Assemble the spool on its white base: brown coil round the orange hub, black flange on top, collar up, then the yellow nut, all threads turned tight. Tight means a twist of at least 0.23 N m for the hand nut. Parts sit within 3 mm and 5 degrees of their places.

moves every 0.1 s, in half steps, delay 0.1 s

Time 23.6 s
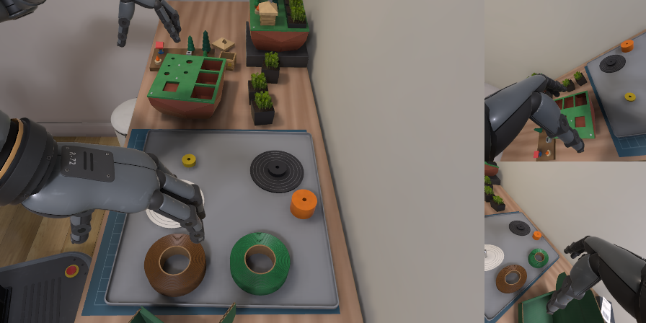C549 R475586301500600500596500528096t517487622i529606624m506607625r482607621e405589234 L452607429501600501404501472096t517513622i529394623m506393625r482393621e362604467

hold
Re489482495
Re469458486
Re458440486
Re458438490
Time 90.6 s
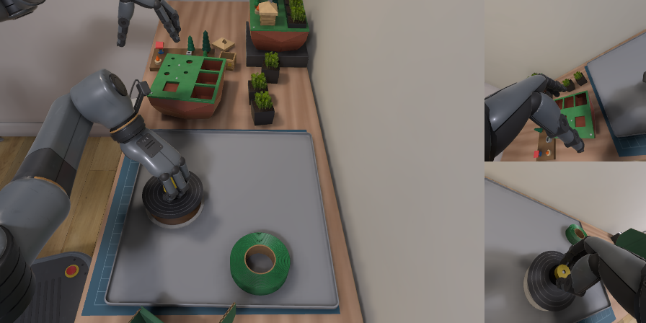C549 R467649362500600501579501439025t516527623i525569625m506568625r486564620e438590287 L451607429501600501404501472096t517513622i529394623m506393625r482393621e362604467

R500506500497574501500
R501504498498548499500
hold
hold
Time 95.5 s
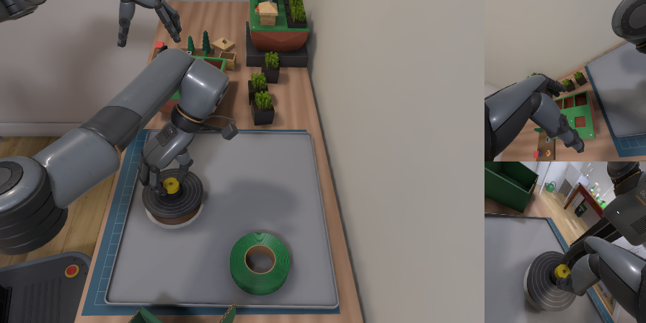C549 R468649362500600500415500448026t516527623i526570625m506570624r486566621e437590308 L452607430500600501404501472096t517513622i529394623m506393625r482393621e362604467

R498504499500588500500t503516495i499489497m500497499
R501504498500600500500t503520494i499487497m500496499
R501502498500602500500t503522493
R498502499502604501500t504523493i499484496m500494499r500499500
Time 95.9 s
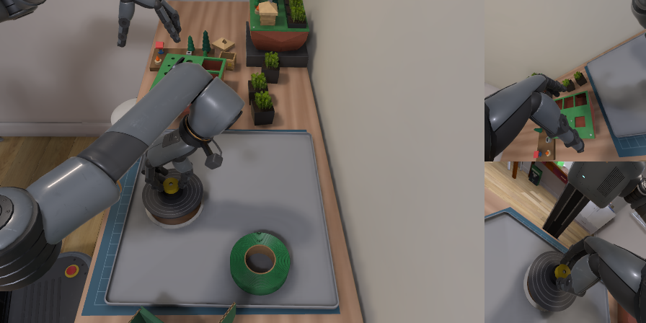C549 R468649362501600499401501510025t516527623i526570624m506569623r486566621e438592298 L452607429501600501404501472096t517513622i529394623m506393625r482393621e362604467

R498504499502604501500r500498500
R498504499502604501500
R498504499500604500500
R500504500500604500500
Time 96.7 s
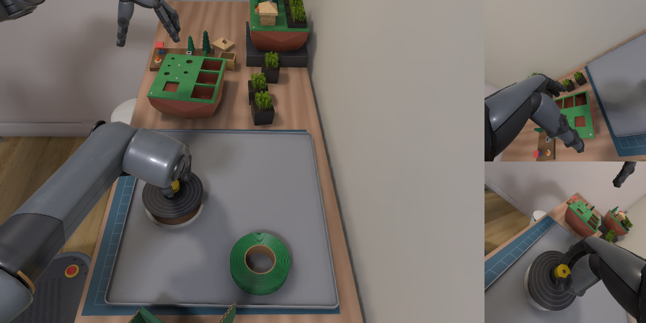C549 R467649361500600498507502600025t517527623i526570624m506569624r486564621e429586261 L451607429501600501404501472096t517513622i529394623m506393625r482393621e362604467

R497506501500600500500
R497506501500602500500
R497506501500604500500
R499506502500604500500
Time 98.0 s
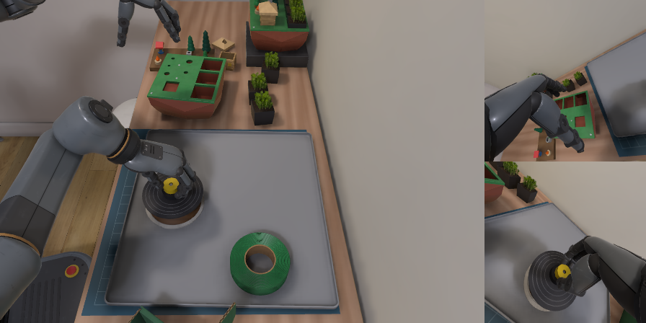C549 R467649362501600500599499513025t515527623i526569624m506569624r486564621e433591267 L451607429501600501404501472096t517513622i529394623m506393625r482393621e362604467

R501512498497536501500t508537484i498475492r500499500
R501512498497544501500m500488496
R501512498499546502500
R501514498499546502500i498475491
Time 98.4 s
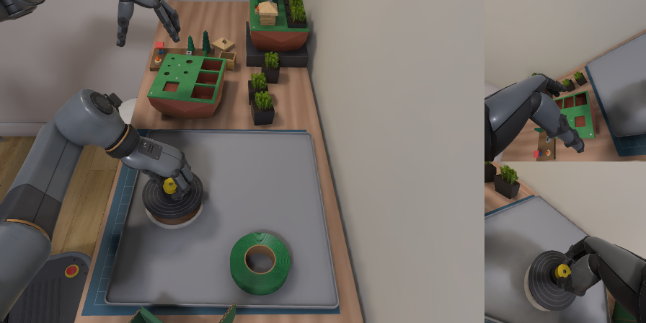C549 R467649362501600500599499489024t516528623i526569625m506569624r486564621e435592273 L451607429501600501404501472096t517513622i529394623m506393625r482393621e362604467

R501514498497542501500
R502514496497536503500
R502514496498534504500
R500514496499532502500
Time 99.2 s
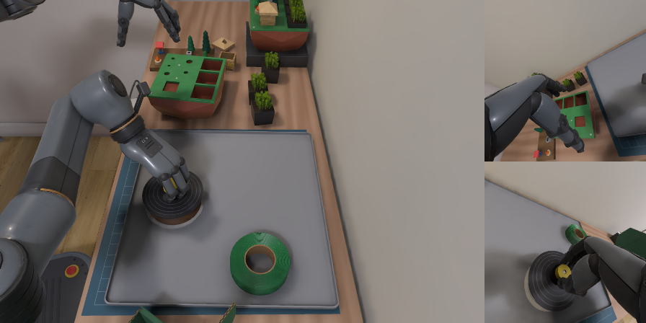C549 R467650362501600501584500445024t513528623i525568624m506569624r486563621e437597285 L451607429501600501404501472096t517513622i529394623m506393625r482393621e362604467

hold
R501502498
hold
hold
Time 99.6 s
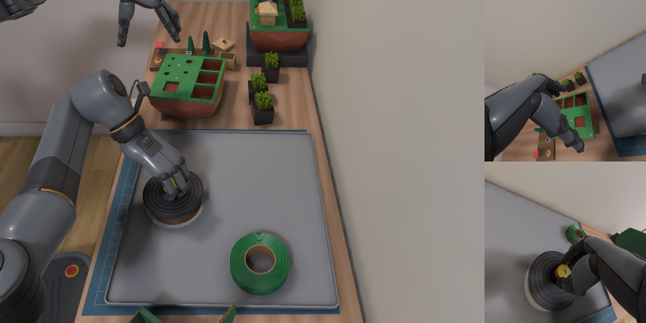C549 R467649362501600501584500446024t515528623i525569625m506569624r486563621e437597285 L452607429501600501404501472096t517513622i529394623m506393625r482393621e362604467

Rt510534486i498477492m500489496e501492503
R501500498t505516496i499490498m500495499
R500496500t500499500i500501500m500501500e501482503
R500492500r500501500e503474503
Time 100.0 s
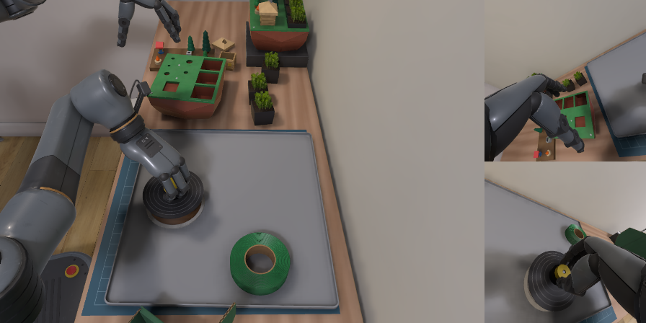C549 R467649362501600501584500446025t515527623i526569625m506569624r486563621e437596285 L452607429501600501404501472096t517513622i529394623m506393625r482393621e362604467

R500484500t500499500i500501500m500502500r500502500e502476501
R500474500t500499500i500502500m500502500r500503500e500470500
R500456500t500497500i500504500m500504500r500505500e498450499
R500436500t501490500i501509500m500509500r499512500e494428499
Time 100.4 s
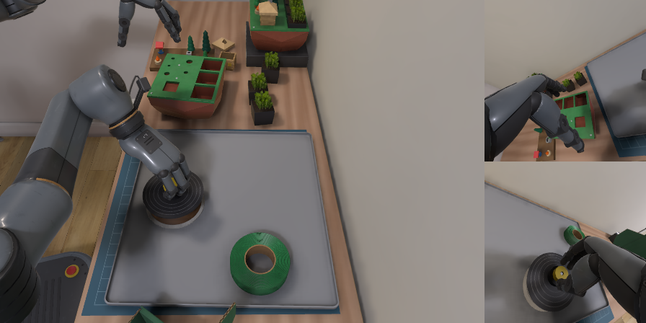C549 R467646362501600501584500445029t515525623i526571625m506571624r486565621e438590285 L452607429501600501404501472096t517513622i529394623m506393625r482393621e362604467

R500416500499500502500t502485500i501513500m500514500r499513501e488410503
R500408500t502482500i501516500m500517500r499515501e482410505
R500412500499500502500t501483500i501516500m500517500r498517500e480424504
R500426500i501509499m500510500r499514499e480440504
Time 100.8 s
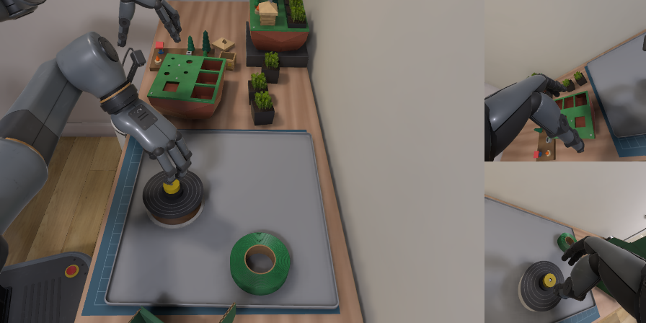C549 R467630362501600501584500445058t517511623i527585625m506586624r484580622e435572285 L452607429500600501404501472096t517513622i529394623m506393625r482393621e362604467

R502448501m500503500e485454504
R502468501e489470504
R500486500r500501500e495486502
hold
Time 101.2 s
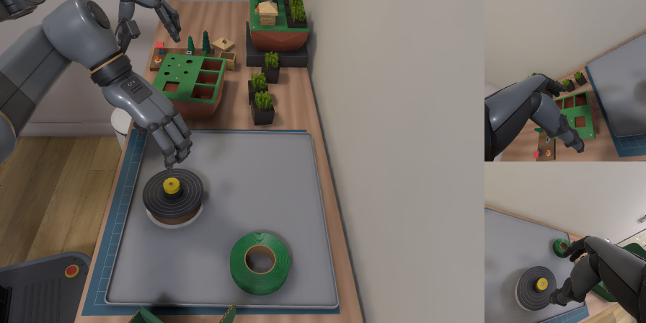C549 R467618362500600500584500445078t517499623i528594624m506595624r483594621e432562286 L452607429501600501404501472096t517513622i529394623m506393625r482393621e362604467

hold
hold
hold
hold
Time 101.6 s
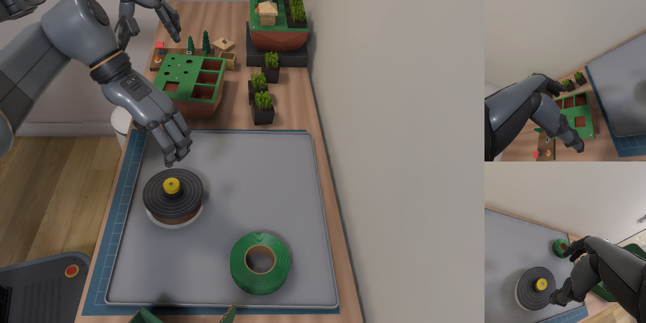C549 R467617362500600500584500445079t517499623i528594624m506595624r483594621e432562286 L452607429500600501404501472096t517513622i529394623m506393625r482393621e362604467

hold
hold
hold
hold
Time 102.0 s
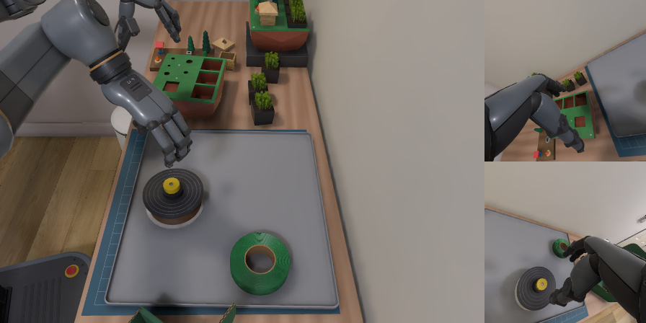C549 R467617362500600500584500445079t517499623i528594624m506595624r483594621e432562286 L452607429501600501404501472096t517513622i529394623m506393625r482393621e362604467

done
